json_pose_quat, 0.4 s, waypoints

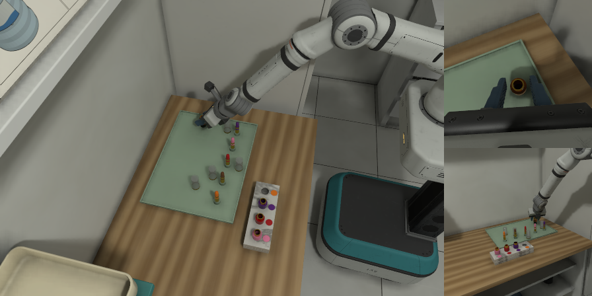R 818 123 804, 64 -19 -75, -29 -96 0, 39. Camera 513 875 1713, 18 -57 -80, -96 -28 -1
{"arm": {"position": [0.818, 0.123, 0.804], "rotation": [0.050, 0.924, -0.137, 0.353], "gripper": 0.039}}

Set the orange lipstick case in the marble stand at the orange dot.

{"arm": {"position": [0.819, 0.123, 0.804], "rotation": [0.049, 0.923, -0.137, 0.356], "gripper": 0.000}}
